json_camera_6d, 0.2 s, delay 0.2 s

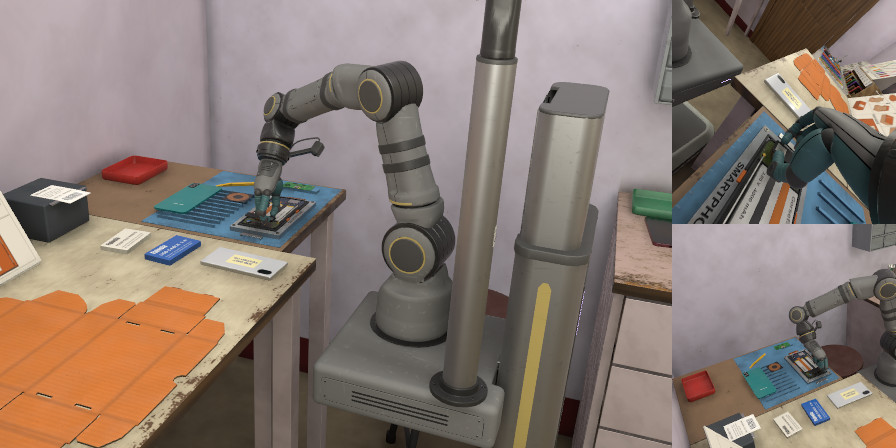R -129 -7 1435, 0 93 37, -34 35 -87, 7, tips 15 25 90, 15 51 92, 5 38 53. Base. Camera 581, 3 -92 -39
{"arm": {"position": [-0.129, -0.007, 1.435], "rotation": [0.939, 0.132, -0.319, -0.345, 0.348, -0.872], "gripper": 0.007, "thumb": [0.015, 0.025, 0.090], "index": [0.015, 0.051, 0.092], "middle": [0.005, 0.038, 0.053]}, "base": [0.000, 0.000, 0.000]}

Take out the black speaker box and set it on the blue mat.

{"arm": {"position": [-0.128, -0.015, 1.432], "rotation": [0.939, 0.132, -0.318, -0.345, 0.348, -0.872], "gripper": 0.000, "thumb": [0.015, 0.030, 0.088], "index": [0.016, 0.047, 0.090], "middle": [0.005, 0.038, 0.053]}, "base": [0.000, 0.000, 0.000]}
